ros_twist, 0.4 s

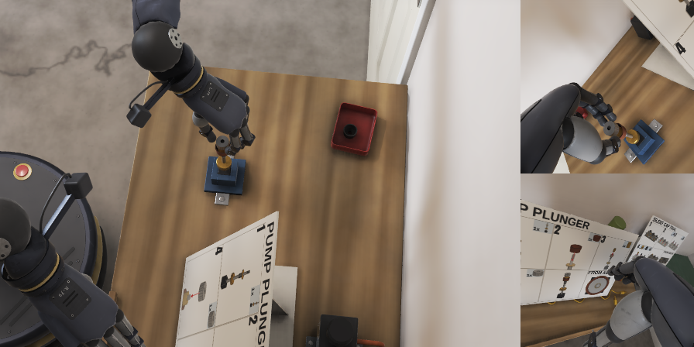R 622 -8 312, 0 0 -100, 100 0 0, 96, tips 15 -12 123, 21 106 124, 4 106 125, -13 107 122, -28 104 102. L 511 342 147, -1 0 -100, -96 -27 1, 21, tips 15 -29 124, 24 -65 126, 6 -65 125, -10 -40 66, -22 -39 59. Base. Camera 927 -73 1360, -25 31 -92, 77 64 1

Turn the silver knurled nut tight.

right_twist: {linear: {x: 0.000, y: 0.000, z: 0.000}, angular: {x: 0.00, y: 0.00, z: 0.00}}
right_gripper: {position: 0.096}
right_thumb: {thumb_x: 0.000, thumb_y: 0.000, thumb_z: 0.000}
right_index: {index_x: 0.000, index_y: 0.000, index_z: 0.000}
right_middle: {middle_x: 0.000, middle_y: 0.000, middle_z: 0.000}
right_ring: {ring_x: 0.000, ring_y: 0.000, ring_z: 0.000}
right_little: {little_x: 0.000, little_y: 0.000, little_z: 0.000}
left_twist: {linear: {x: 0.000, y: -0.001, z: 0.001}, angular: {x: 0.01, y: -0.01, z: 1.32}}
left_gripper: {position: 0.013}
left_thumb: {thumb_x: 0.001, thumb_y: -0.012, thumb_z: -0.001}
left_index: {index_x: 0.000, index_y: 0.013, index_z: -0.002}
left_middle: {middle_x: 0.000, middle_y: 0.011, middle_z: 0.000}
left_ring: {ring_x: 0.000, ring_y: 0.000, ring_z: 0.000}
left_little: {little_x: 0.000, little_y: 0.000, little_z: 0.000}
cmd_vel: {linear: {x: 0.000, y: 0.000}, angular: {z: 0.000}}
